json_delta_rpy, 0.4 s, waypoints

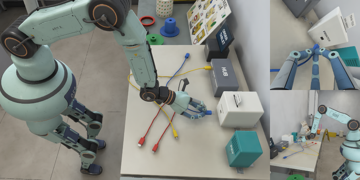R 648 -109 44, 88 -8 -47, 14 -90 41, 2, tips 0 -10 146, 7 4 145, -8 7 147. Base. Camera 434 -619 812, -7 63 -78, 100 5 -5

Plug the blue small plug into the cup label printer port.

{"arm": {"position": {"x": 6.3, "y": 1.1, "z": 11.2}, "rotation": {"roll": -0.5, "pitch": 0.9, "yaw": 0.5}, "grip": 0.00, "thumb": {"thumb_x": 0.0, "thumb_y": 2.5, "thumb_z": -1.2}, "index": {"index_x": -1.2, "index_y": -0.3, "index_z": -0.5}, "middle": {"middle_x": 3.3, "middle_y": -3.9, "middle_z": -2.1}}, "base": {"forward": 0.2, "left": 0.0, "turn_left": 0.0}}
